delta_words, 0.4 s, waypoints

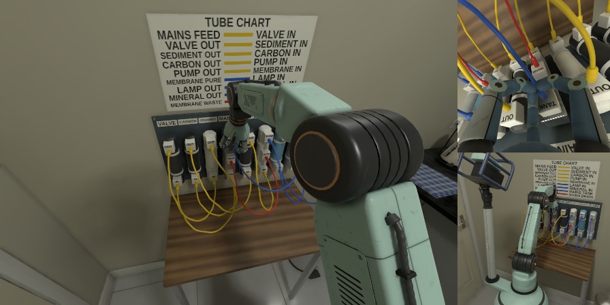R 24 393 567, -6 96 27, -71 -23 67, 0, tips 0 -3 133, 11 6 132, -8 2 132. Base. Head -8 36. Camera 1547, 0 58 81, 100 0 0

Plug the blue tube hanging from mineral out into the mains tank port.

R left 1 down 1 away 11 tipaway 1 open 35t500529469i468481457m531484457 B501500500 E500500
